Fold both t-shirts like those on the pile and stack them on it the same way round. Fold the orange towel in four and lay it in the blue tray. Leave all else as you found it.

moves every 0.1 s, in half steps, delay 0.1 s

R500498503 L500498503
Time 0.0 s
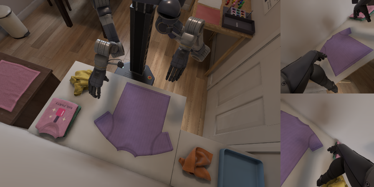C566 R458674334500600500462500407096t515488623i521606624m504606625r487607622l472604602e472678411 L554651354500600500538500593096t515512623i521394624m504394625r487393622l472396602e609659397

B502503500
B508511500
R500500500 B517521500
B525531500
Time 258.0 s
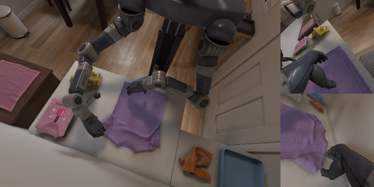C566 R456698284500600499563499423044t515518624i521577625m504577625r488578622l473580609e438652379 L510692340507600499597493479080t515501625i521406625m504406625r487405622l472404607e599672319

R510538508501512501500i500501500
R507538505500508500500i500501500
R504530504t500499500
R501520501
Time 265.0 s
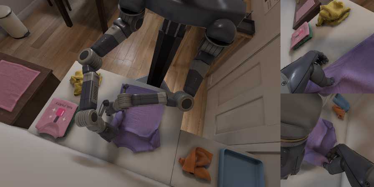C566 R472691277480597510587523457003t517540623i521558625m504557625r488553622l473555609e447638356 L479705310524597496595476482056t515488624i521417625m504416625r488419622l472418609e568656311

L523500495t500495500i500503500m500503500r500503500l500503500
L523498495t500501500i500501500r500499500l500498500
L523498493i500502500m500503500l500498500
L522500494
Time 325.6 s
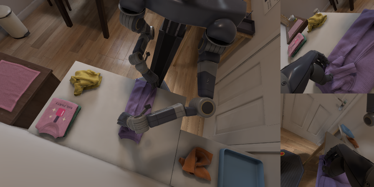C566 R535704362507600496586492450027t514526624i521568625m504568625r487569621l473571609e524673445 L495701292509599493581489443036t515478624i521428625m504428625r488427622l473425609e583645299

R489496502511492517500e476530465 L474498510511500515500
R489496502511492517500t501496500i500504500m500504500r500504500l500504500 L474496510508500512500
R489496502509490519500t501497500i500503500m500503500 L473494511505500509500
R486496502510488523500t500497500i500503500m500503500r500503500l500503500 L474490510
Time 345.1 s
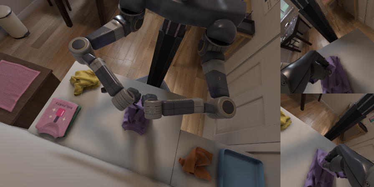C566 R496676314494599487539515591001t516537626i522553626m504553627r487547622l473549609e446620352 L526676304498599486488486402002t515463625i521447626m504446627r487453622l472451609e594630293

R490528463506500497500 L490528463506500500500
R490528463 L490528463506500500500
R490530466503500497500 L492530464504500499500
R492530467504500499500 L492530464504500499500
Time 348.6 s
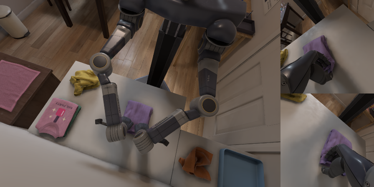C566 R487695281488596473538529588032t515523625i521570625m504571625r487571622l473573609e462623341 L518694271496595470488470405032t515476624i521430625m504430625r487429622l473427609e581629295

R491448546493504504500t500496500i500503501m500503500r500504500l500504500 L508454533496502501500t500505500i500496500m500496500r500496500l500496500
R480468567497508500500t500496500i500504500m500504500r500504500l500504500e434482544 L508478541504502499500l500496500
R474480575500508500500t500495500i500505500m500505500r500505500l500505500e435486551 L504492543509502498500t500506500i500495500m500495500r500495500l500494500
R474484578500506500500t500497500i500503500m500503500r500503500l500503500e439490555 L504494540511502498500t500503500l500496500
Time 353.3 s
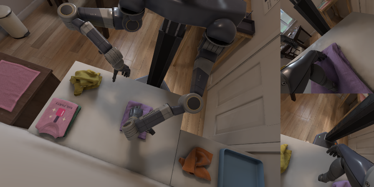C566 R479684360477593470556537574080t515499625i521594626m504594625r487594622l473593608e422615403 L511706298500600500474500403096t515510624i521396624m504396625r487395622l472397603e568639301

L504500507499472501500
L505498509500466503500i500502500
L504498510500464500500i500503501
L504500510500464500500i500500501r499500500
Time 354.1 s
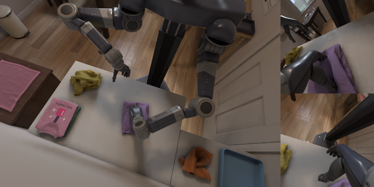C566 R479684360477593470556537574080t515499625i521594626m504594625r487594622l473593608e422616403 L511706302500600500525500403096t515510624i521397625m504396625r488395621l472397603e585644298

L504500507499466501500i500499500r499501500
L502500509499464501500
L502500509500464500500
L502500509501466501500r499500500e537510504
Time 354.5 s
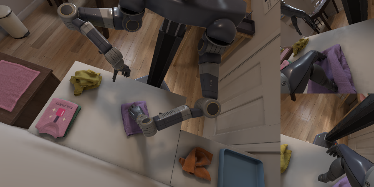C566 R479684360477593470556537574080t515499625i521594626m504594625r487594622l473593608e422616403 L511705303500600500549500413096t515511624i521397625m504396625r488396621l472397603e594647299

L504500507500466500500
L504500507500464500500
L504500510500464500500
L504500510500464500500
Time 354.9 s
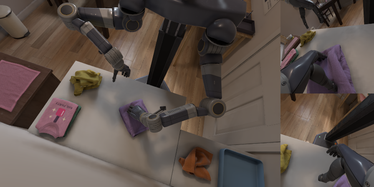C566 R479684360477593470556537574080t515499625i521594626m504594625r487594622l473593608e422615403 L512706305500600500571500429096t515510624i521397625m504396625r487395621l472397603e602650301

L504500507500466500500r499500501
L504500507500466500500e531502507
L502500509500464500500
L502500509500464500500
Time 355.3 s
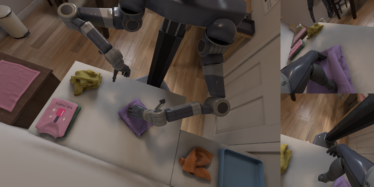C566 R479684360477593470556537574080t515499625i521594626m504594625r487594622l473593608e422615403 L512706306500600500587500450096t515510624i521397625m504396625r487395622l472397603e609651303

L502500509500468500500r500501500
L503498506500480500500
hold
hold
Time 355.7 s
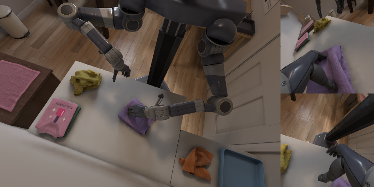C566 R479684360477593470556537574080t515499625i521594626m504594625r487594622l473593608e422615403 L512705307500600500594500465096t515510624i521397625m504396625r487395622l472397603e612652305

hold
L501500501
L501502501
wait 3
L503502506499484499500
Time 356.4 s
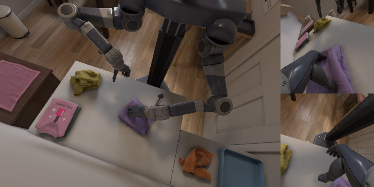C566 R479684360477593470556537574080t515499625i521594626m504594625r487594622l473593608e422615403 L512706307500600500593500464096t515510624i521397625m504396625r487395622l472397603e612652305

L504504507499470499500e515502505
L504504510500464500500r500501500e517504506
L502502509500464500500
L502502509500464500500
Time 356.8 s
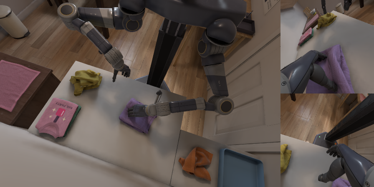C566 R479684361477593470556537574080t515499625i521594626m504594625r487594622l473593608e422616403 L512706309500600500599500485096t515510624i521397625m504396625r488395622l472397603e616653306

L504502507500466500500i500498499r500501500
L505502509500466500500
L504502510500464500500i500497499
L502502509500464500500
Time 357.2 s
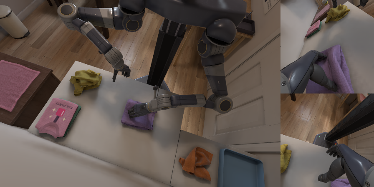C566 R479684360477593470556537574080t515499625i521594626m504594625r487594622l473593608e422615403 L513706310499600500599501511096t514511624i521398626m504396625r488395621l472397603e617659311

L504502507501464499500
L504502507500464497500i500498499e489528521
L504502510499464499500t502500500i501500500r499501500e488528522
L504502510500464500500i500501500
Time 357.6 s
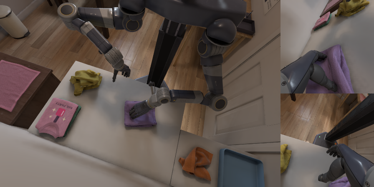C566 R479684360477593470556537574080t515499625i521594626m504594625r487594622l473593608e422615403 L513706312500600500593500537096t514511624i521396625m504396625r488395621l472397603e615665316

L502500509500464500500i500499500
L504500507500464500500
L504502510500464500500i500497499
L504502510501464499500
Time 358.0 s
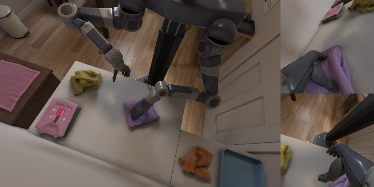C566 R479684360477593470556537574080t515499625i521594626m504594625r487594622l473593608e422615403 L513706313499600500580501560096t515511623i521397625m504396625r487395621l472397603e611672322

L504502510501466499500r500500501
L502502509499466499500e471518516
L502502509499464499500e468516513
L505502509501464499500e467516514
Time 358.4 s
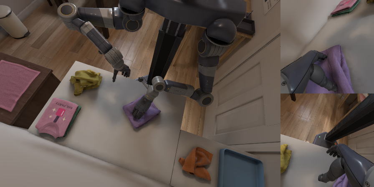C566 R479684360477593470556537574080t515499625i521594626m504594625r487594622l473593608e422616403 L514706315499600499562501579096t515511623i521397625m504396625r488395622l472397603e605676326

L504502510501464499500r499501500e468514516
L502502509500464500500e465512515
L502502509500466500500t501499500e465510513
L504502507501466499500e464508508
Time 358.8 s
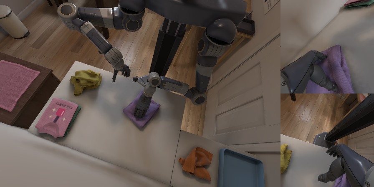C566 R479684360477593470556537574080t515499625i521594626m504594625r487594622l473593608e422616403 L514706317499600500538501592096t515510623i521397625m504396625r487395622l472397603e598679329

L504502504501464499500e463504507
L501502501500464500500t500499500
L501502501500468500500t500497500
L501502501500480500500
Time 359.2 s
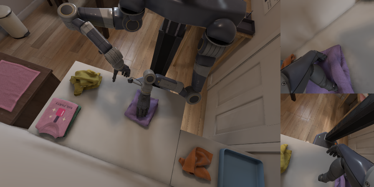C566 R479684360477593470556537574080t515499625i521594626m504594625r487594622l473593608e422616403 L514706317499600499513501599096t515509623i521397625m504396625r487395622l472397603e591680331

hold
hold
L503500500501500499500
Lt501499501
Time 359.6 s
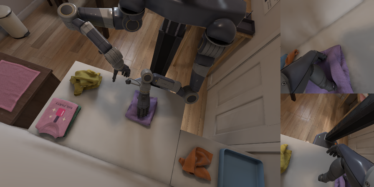C566 R479684361477593470556537574080t515499625i521594626m504594625r487594622l473593608e422616403 L514706317499600499507501600096t515507623i521397625m504396625r487395622l472397603e589680331

hold
hold
Lt501499500
hold
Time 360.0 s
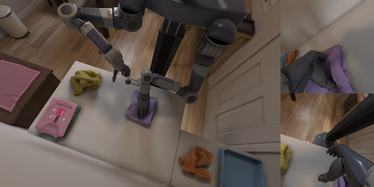C566 R479684360477593470556537574080t515499625i521594626m504594625r487594622l473593608e422616403 L514706317500600500507500600096t515507624i521397625m504396625r487395622l472397603e589680330

hold
Lt501499500
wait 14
Lr500501500
Lt500499500
hold
hold
hold
Lr500500501
hold
hold
hold
hold
Lr499501500
hold
Lr499501499
hold
hold
hold
hold
Lr500500501
hold
hold
hold
hold
hold
hold
hold
hold
Lr500501500
hold
hold
Lr499501500
Lt501500500
hold
Lt500498501i500501500m500503500r500503500l500502501
R506498497t500503500m500499500 L503480500500504500500t500498500m500502500l500501501
R509498492501498499500t500508501i500497500m500498500r500499500l499502499 L506446500500510500500t500497501i500501500m500502500r500504500l500501501
